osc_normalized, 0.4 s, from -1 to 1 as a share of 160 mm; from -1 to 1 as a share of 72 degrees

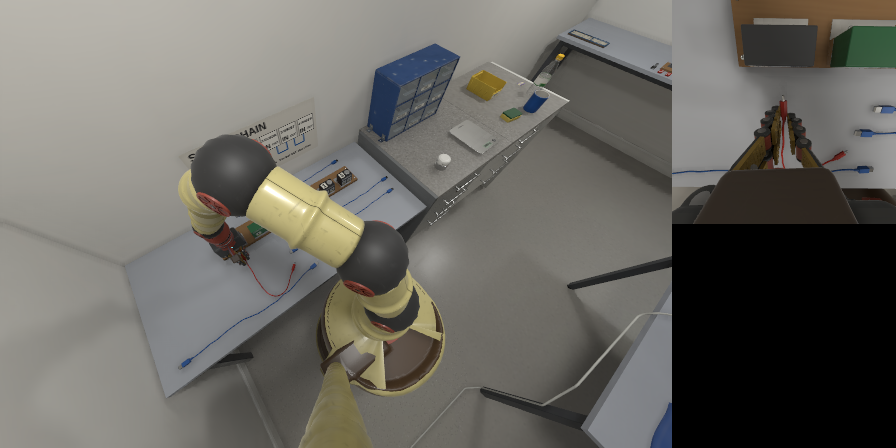R 483 297 878, -2 0 -100, 12 -99 0, 10. Base. Camera 31 158 1728, 39 -26 -88, -55 -84 0

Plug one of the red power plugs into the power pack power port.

[0.094, 0.008, -0.018, 0.000, -0.006, -0.013, 1.00, 0.000, 0.000, 0.000]
